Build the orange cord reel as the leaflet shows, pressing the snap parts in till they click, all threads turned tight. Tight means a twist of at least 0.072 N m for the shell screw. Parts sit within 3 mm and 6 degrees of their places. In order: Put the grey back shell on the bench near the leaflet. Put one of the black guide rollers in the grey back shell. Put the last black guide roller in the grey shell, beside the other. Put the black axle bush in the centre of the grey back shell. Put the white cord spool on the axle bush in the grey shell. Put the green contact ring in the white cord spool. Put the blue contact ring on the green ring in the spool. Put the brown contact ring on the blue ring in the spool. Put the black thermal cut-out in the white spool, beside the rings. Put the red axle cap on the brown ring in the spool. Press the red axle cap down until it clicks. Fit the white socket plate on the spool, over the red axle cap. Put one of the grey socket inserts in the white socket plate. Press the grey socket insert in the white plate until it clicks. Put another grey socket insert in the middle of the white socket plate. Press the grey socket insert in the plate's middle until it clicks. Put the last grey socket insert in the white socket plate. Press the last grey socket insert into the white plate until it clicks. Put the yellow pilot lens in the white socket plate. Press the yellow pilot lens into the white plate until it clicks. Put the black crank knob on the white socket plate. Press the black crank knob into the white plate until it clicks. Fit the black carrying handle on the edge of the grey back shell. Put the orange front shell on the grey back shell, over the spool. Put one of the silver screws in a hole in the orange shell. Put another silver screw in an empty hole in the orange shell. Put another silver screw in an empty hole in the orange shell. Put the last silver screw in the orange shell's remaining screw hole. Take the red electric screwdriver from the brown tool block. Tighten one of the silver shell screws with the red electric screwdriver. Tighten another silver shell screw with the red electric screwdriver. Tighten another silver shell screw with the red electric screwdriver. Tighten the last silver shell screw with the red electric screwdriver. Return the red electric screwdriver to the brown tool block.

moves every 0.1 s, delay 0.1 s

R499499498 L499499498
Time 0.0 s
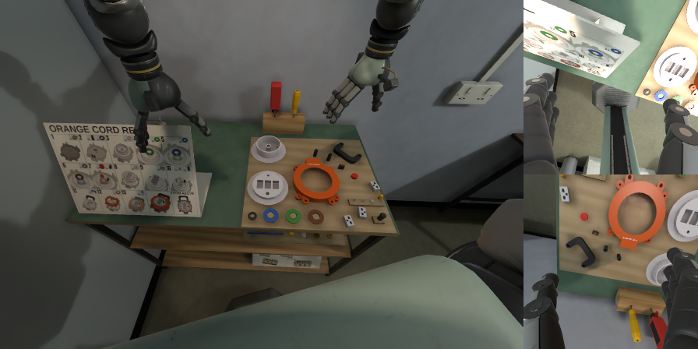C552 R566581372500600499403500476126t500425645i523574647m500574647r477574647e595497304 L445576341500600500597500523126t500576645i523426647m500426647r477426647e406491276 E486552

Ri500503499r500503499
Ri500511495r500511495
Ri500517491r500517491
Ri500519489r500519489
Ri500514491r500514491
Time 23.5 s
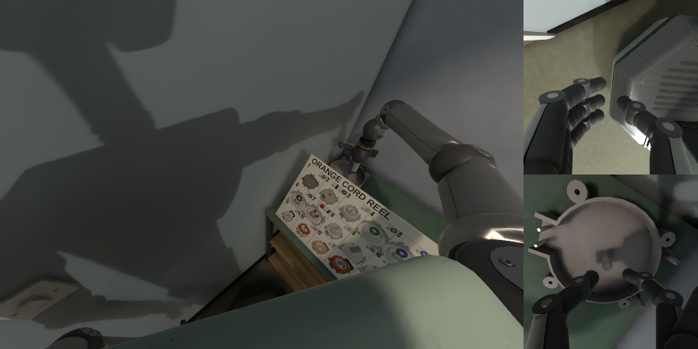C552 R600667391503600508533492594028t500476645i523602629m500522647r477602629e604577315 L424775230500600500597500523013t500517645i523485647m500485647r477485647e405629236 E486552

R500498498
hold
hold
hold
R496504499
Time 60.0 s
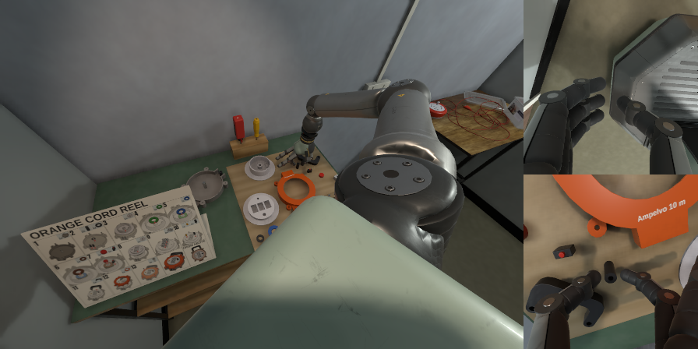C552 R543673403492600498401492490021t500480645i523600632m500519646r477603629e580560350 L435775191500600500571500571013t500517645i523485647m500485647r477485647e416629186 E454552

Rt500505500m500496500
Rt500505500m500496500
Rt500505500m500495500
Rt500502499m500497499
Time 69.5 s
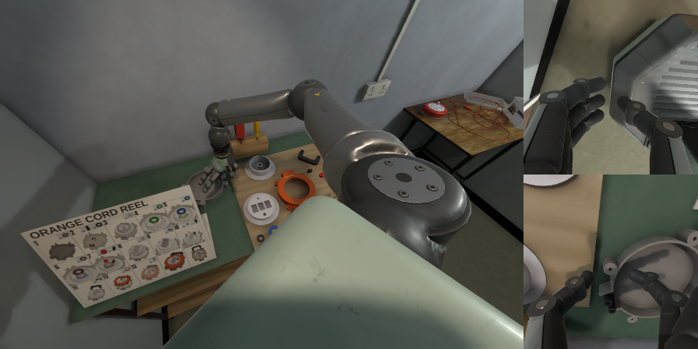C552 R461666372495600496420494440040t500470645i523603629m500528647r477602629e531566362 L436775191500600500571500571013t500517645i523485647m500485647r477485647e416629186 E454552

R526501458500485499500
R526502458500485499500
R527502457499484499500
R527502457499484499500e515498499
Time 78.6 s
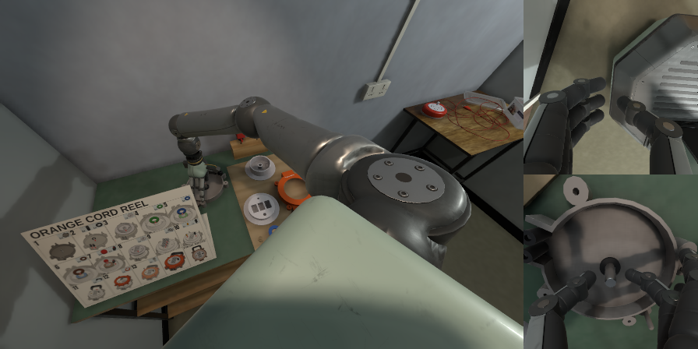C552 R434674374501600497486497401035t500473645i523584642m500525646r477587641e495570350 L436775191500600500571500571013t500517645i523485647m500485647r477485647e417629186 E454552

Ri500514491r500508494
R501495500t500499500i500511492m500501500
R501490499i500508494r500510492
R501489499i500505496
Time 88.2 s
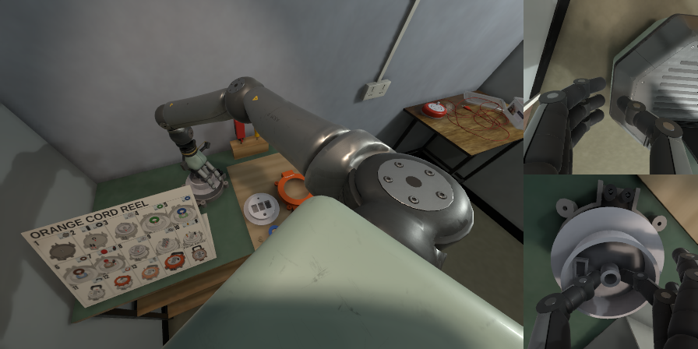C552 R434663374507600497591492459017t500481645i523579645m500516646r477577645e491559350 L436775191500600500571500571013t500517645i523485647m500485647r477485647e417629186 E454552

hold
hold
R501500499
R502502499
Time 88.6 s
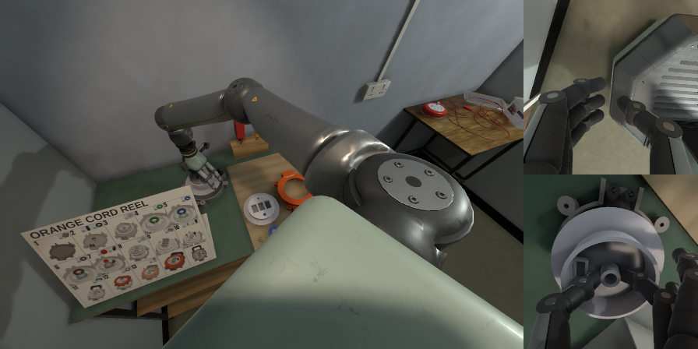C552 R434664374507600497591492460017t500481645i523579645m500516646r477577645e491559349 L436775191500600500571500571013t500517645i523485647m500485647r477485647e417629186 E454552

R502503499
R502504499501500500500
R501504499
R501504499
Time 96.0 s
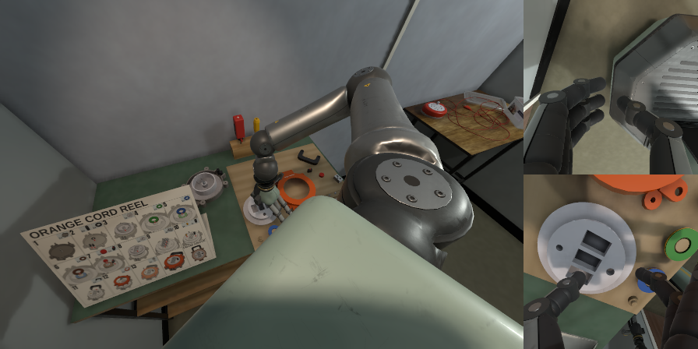C552 R506667338504600497582495443061t500460645i523601631m500538647r477603629e564558358 L436774191500600500571500571013t500517645i523485647m500485647r477485647e416629186 E454552

R542504479500503500500
R535505481500503500500
R525507486500502500500
R516509492500501500500
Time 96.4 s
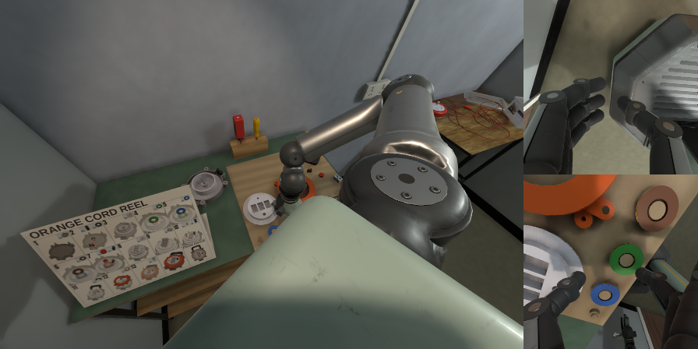C552 R524669329503600497579496439061t500460645i523601631m500538647r477603629e582558350 L435774191500600500571500571013t500517645i523485647m500485647r477485647e415629186 E454552

R509507495500501500500
R504503498
R500500499
hold
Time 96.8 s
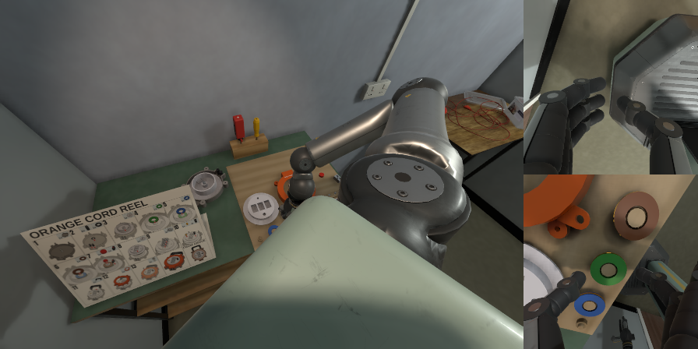C552 R529672327503600497578496438061t500460645i523601631m500538647r477603629e586558347 L435775191500600500571500571013t500517645i523485647m500485647r477485647e416629186 E454552

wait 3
R499499499
hold
R499499499
hold
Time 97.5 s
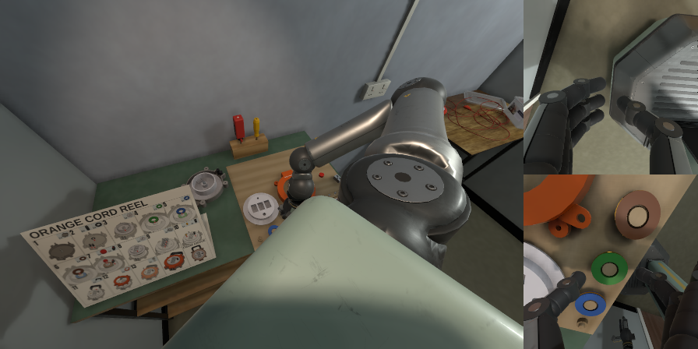C552 R529672327503600497578496438061t500460645i523601631m500538647r477603629e585558347 L435775191500600500571500571013t500517645i523485647m500485647r477485647e416629186 E454552

hold
R500505498
R500510498501500500500
R501511499
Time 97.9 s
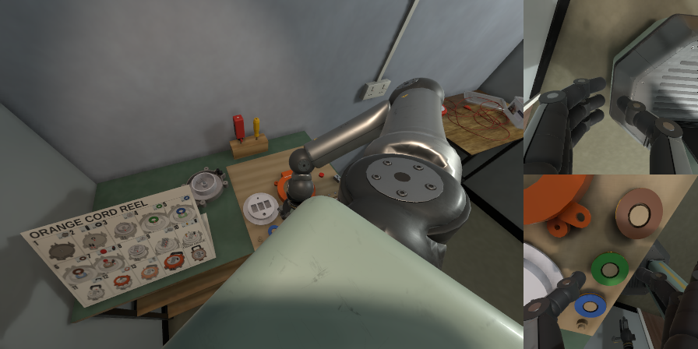C552 R528674326503600497578496438061t500460645i523601631m500538647r477603629e585558348 L435775191500600500571500571013t500517645i523485647m500485647r477485647e416629186 E454552

R500509499
R500505499
hold
hold
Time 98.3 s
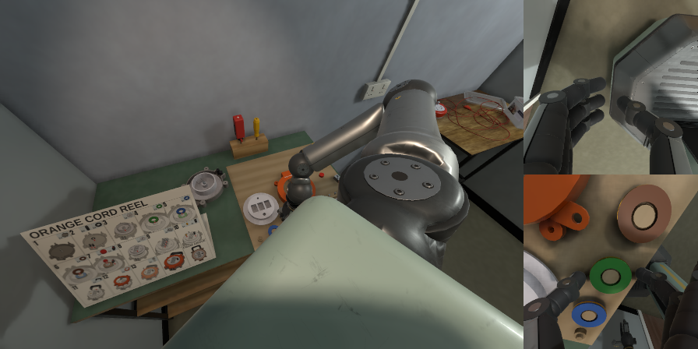C552 R528677326503600498578496438061t500460645i523601631m500538647r477603629e583560349 L435775191500600500571500571013t500517645i523485647m500485647r477485647e416629186 E454552

hold
Rt500504500i500502498m500496500
R500499498t500507500m500493500
Rt500510500m500490500
Rt500501500m500498500
Rt500505499i500501499m500493498r500497502
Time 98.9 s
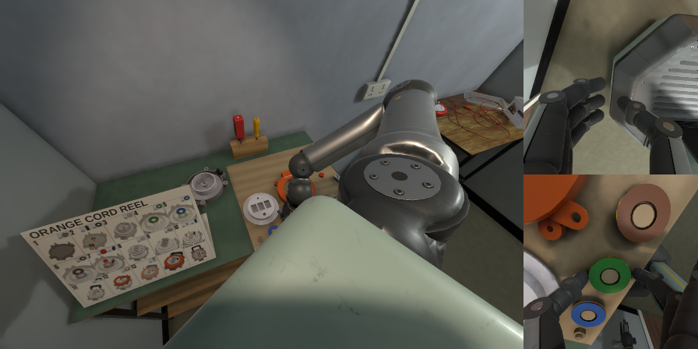C552 R528677326503600498578496438050t500464645i523600631m500533647r477603629e583560349 L435775191500600500571500571013t500517645i523485647m500485647r477485647e416629186 E454552

Rt500507498i500498502m500488497r500494505
Rt500509498i500494505r500494505
Ri500493506m500488498r500494505
Rt500508499i500493505r500494505
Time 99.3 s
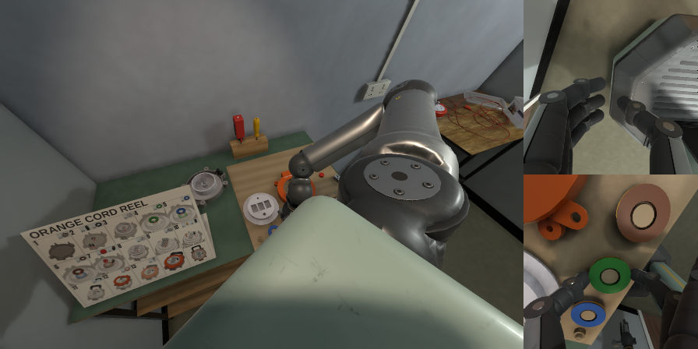C552 R528677326503600498578496438046t500466645i523598633m500530646r477598633e583560349 L435775191500600500571500571013t500517645i523485647m500485647r477485647e416629186 E454552

Ri500494504r500493505
Ri500496503r500493504
R500498499i500494503r500493504
R500496499i500495503r500493504
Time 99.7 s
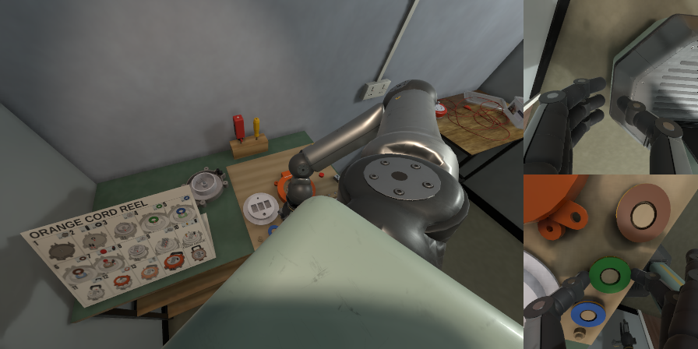C552 R528677326503600498578496438046t500467645i523590639m500530647r477591638e583560349 L435775191500600500571500571013t500517645i523485647m500485647r477485647e416629186 E454552

R501494499i500497502r500493504
R501492499i500496502r500493504
R499488499i500497502r500493503
R496484501i500499501
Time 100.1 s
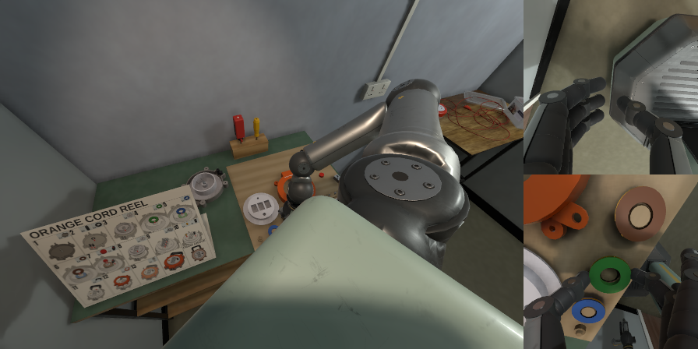C552 R529675326503600498578496438046t500467645i523586642m500530647r477583643e584559348 L435775191500600500571500571013t500517645i523485647m500485647r477485647e416629186 E454552

R488484505i500498501
R479486509i500501499r500499501
R468489515i500503498
R460493519i500501499
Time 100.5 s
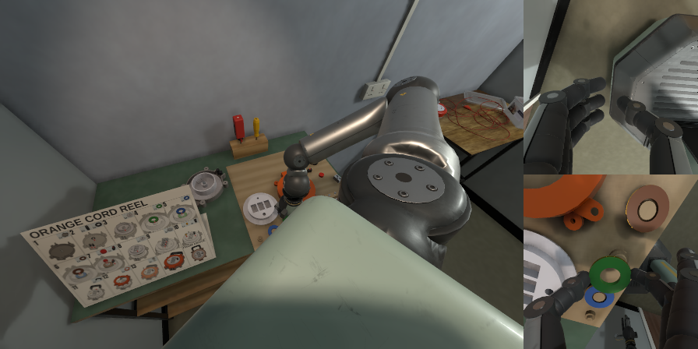C552 R523668329503600498578496438046t500467645i523583644m500530647r477578645e581558350 L435775192500600500571500571013t500517645i523485647m500485647r477485647e415629186 E454552

R456495521i500498501
R456496521e458500517
R455496521e458498515
R454497522e459500512
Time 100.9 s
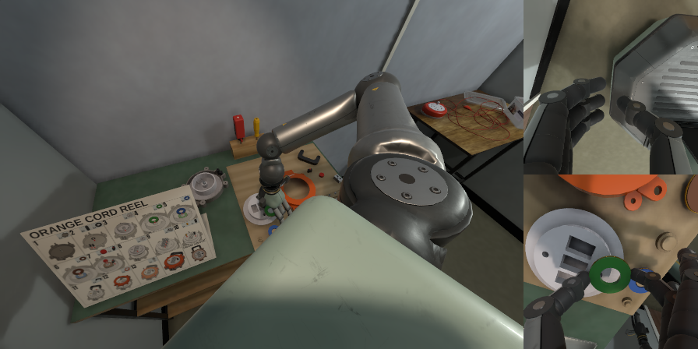C552 R505666338504600498578496438046t500467645i523583643m500530647r477578645e565559358 L436775191500600500571500571013t500517645i523485647m500485647r477485647e416629186 E454552

R454497522e458501509
R456496522e460498507
R454496522
R454496522
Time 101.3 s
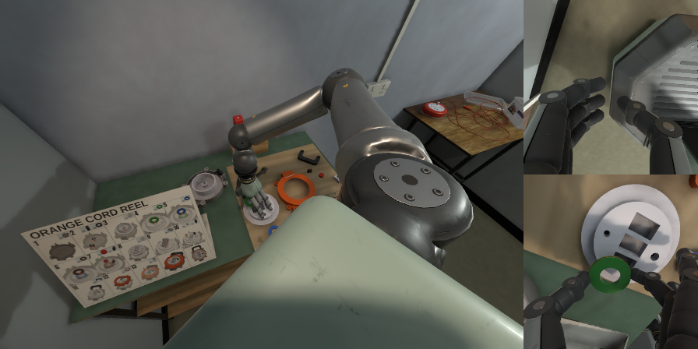C552 R485666348504600498578496438046t500467645i523582643m500530647r477578645e546559362 L436775191500600500571500571013t500517645i523485647m500485647r477485647e416629186 E454552

R455496522500501501500
R456497522
R457497522
R456496522
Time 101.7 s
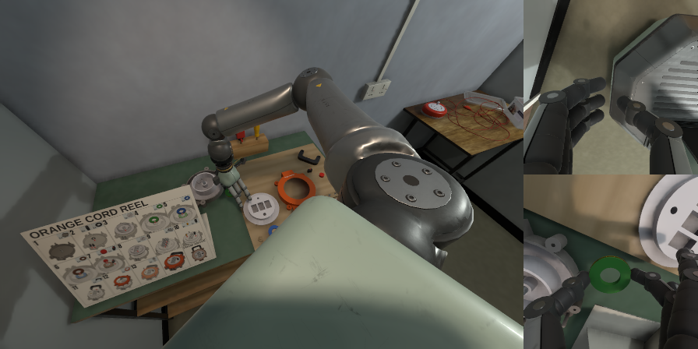C552 R465664358503600497578496437046t500467645i523582643m500530647r477578645e528559362 L436775191500600500571500571013t500517645i523485647m500485647r477485647e416629185 E454552

R456497522
R456499521e449500486
R462503519
R469507516
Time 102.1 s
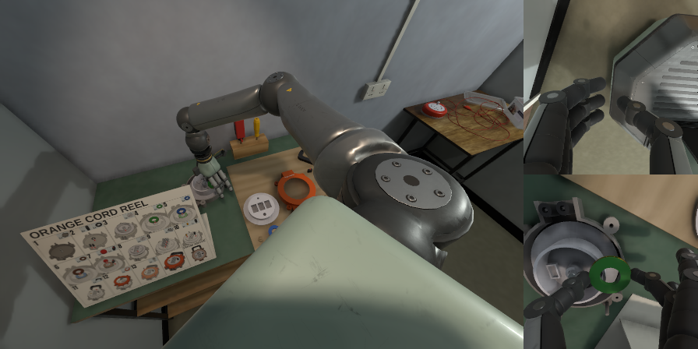C552 R445664368504600497578495437046t500467645i523582643m500530647r477578645e508560358 L436775191500600500571500571013t500517645i523485647m500485647r477485647e416629185 E454552

R479512511
R488514506
R495510503
R500504501
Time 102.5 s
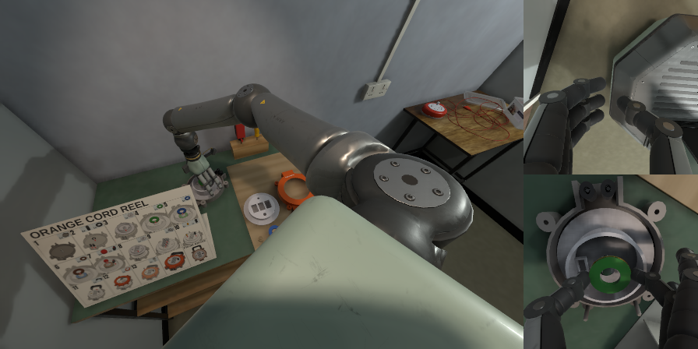C552 R435669374503600497578495437046t500467645i523582644m500530647r477578645e494564351 L436775191500600500571500571013t500517645i523485647m500485647r477485647e417629185 E454552

R501500500501500500500
hold
hold
hold
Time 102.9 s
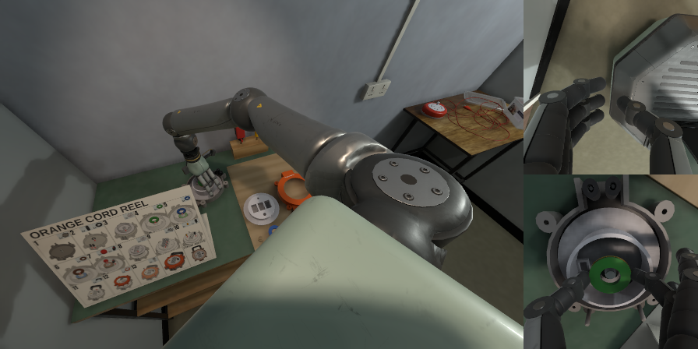C552 R434670374503600498578496437046t500467645i523582644m500530647r477578645e493565350 L436775191500600500571500571013t500517645i523485647m500485647r477485647e416629185 E454552

hold
R503499499
hold
hold
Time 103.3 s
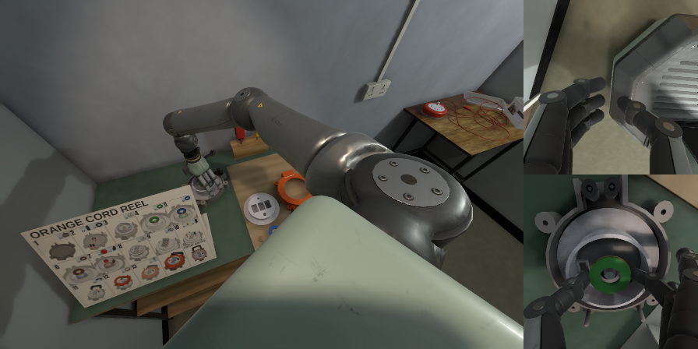C552 R435671374504600498578496437046t500467645i523582644m500530647r477578645e493565350 L436775191500600500571500571013t500517645i523485647m500485647r477485647e417629185 E454552

hold
R500500500500501500500
R500502500500503500500
R500504499501504500500
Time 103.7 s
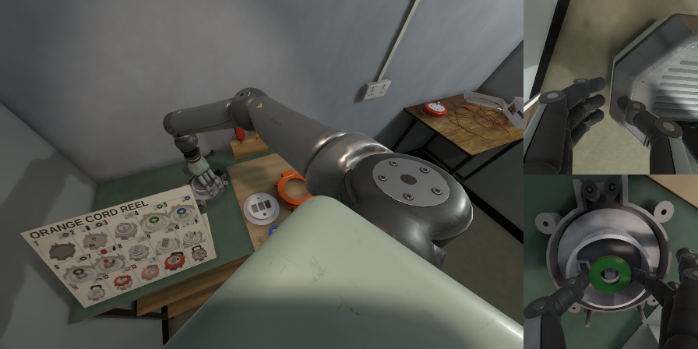C552 R434671374503600498577496436046t500467645i523582644m500530647r477578645e493565350 L436775191500600500571500571013t500517645i523485647m500485647r477485647e417629186 E454552

R500503499
R501502499500501500500
hold
hold
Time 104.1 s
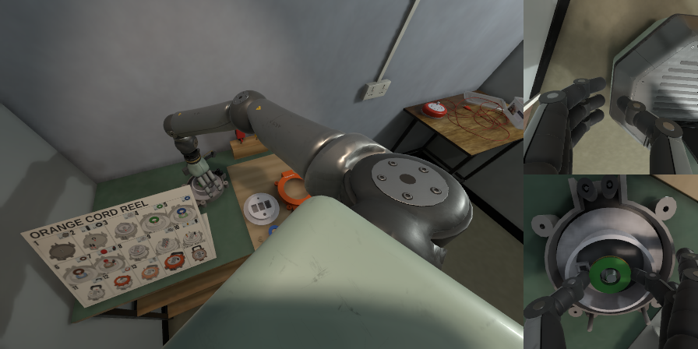C552 R434672374504600498575496434046t500467645i523582644m500530647r477578645e493566350 L436775191500600500571500571013t500517645i523485647m500485647r477485647e417629186 E454552

Ri500499500m500490498
Rt500503499m500495499
Rt500499500i500501500m500501500
Ri500501500
Rt500499500m500501500
Rt500499500m500501500
Rt500498500m500502500
hold
Rt500498500
R501497499t500497500m500503500
R501493499
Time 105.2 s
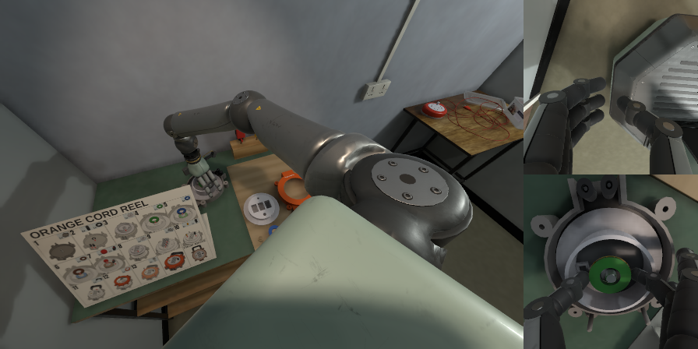C552 R434672374504600498575496434049t500465645i523582644m500532647r477578645e492566350 L436775191500600500571500571013t500517645i523485647m500485647r477485647e417629186 E454552

R501489499
R501487499t500499500i500504498r500505498
R501489499t500501500i500510494r500514492
Ri500510493r500518489
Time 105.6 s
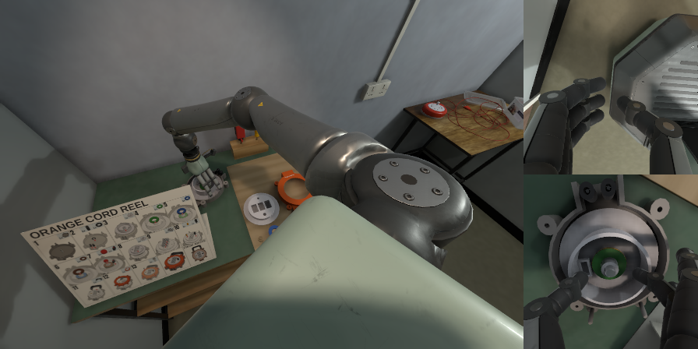C552 R434669374504600498575496434054t500463645i523583643m500534647r477579645e494564351 L436775191500600500571500571013t500517645i523485647m500485647r477485647e417629185 E454552

R501499499i500514490r500517489
Rt500501500r500512491
Rt500499500i500509492m500501500r500508494
R505495496500502500500t500496500i500505496m500505500
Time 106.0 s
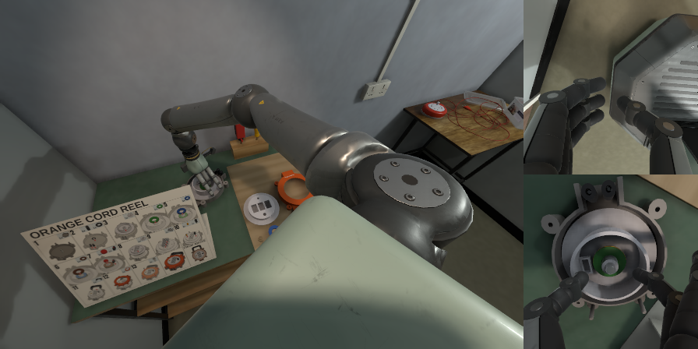C552 R434667374504600498575496434053t500464645i523597634m500534647r477599633e494563351 L436775191500600500571500571013t500517645i523485647m500485647r477485647e417629185 E454552

R511488492500505500500i500503497r500504496
R520488486500509500500
R528492480500514500500r500503497
R533497477500518500500r500502498
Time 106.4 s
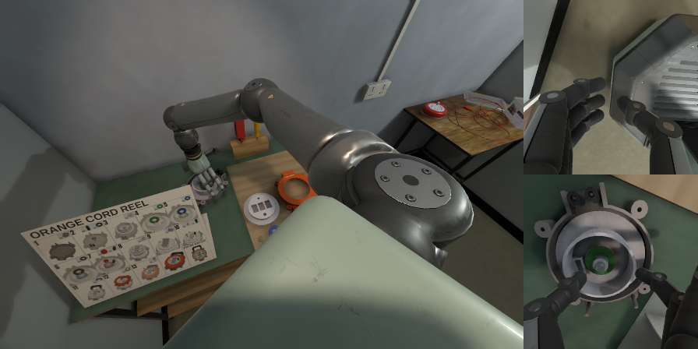C552 R439664371504600498569496428060t500461645i523601631m500538647r477600632e501561355 L436775191500600500571500571013t500517645i523485647m500485647r477485647e417629186 E454552

R535501477500519500500i500502498
R534503477499518500500
R533502476499518500500i500502498
R533502476499519500500i500505496
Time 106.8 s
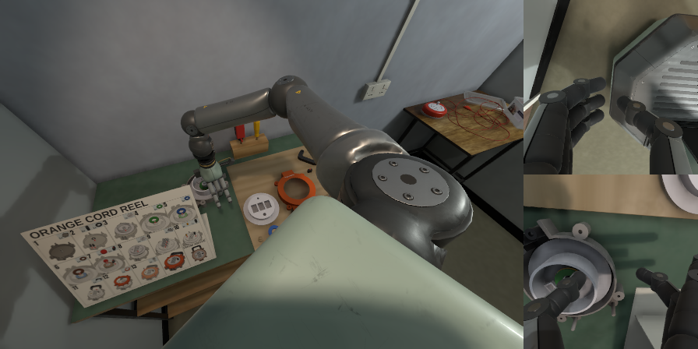C552 R453664361503600498547497412061t500460645i523598633m500539646r477599633e518563360 L436775191500600500571500571013t500517645i523485647m500485647r477485647e416629185 E454552

R534503475499519500500r500503498e531504503
R535503476500519500500e531502502
R535503476500519500500r500504496e531502501
R534503476499518500500i500502498
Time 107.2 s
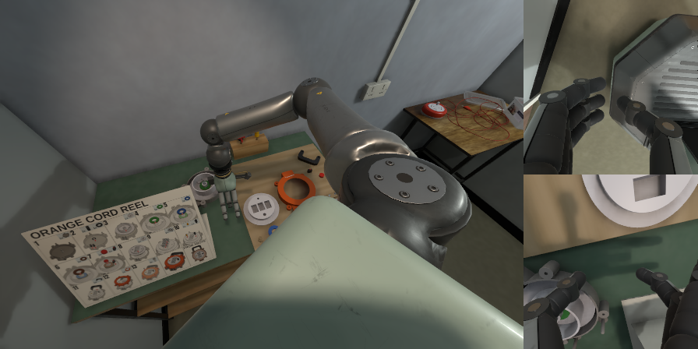C552 R468666350501600497520497402061t500460645i523601631m500539646r477600632e533565362 L436775191500600500571500571013t500517645i523485647m500485647r477485647e417629186 E454552

R533503476499518500500r500502498
R533502476500518500500
R533502476500518500500i500502498
R534503476500519500500i500503497
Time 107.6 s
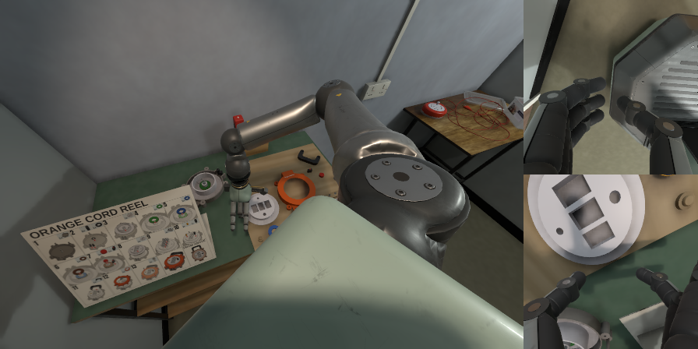C552 R482667340500600497492497400061t500460645i523601631m500539646r477602629e547566361 L436775191500600500571500571013t500517645i523485647m500485647r477485647e416629186 E454552

R534503476499519500500
R534503476499518500500
R533503476500518500500
R533504477500518500500
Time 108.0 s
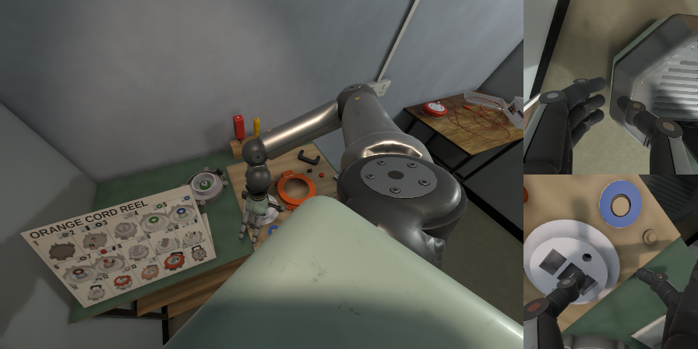C552 R497668330499600496464496407061t500460645i523601631m500539646r477603629e560567358 L436775191500600500571500571013t500517645i523485647m500485647r477485647e416629186 E454552

R530505479500517500500e522497492
R523508483500513500500
R515510489500510500500
R508508494500506500500
